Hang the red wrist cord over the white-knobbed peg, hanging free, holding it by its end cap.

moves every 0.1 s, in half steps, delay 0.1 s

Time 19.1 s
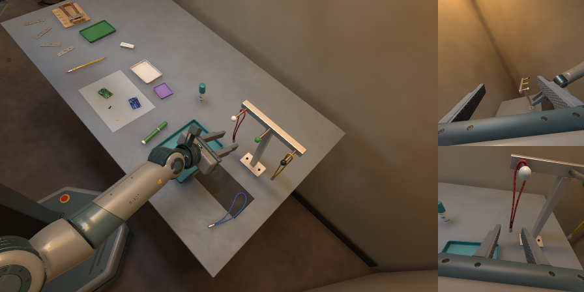C560 R522668348565550557565501424050e423610248 L443571401586507450450528418128e328624410

R451478455493500507500e494520428
R431472442490500510500
R424470434490500512500
R426472437490500512500
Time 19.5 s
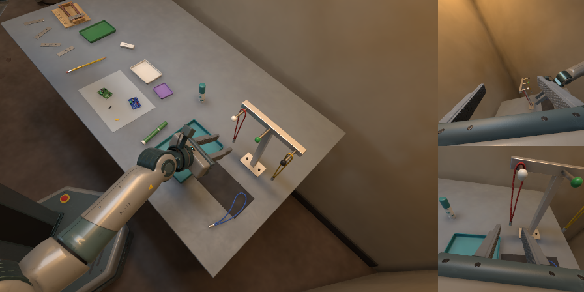C560 R513664340563556554565500424050e422613235 L443571401586507450450528418128e328624410

R438476449490498510500
R452482461
R469488477495498505500
R482494487
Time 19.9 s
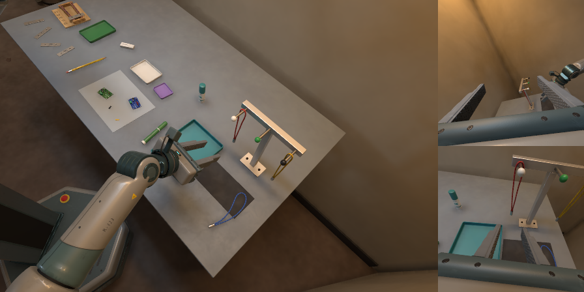C560 R506662334561560552565499424050e422614226 L443571401586507450450528418128e328624410

hold
hold
hold
hold
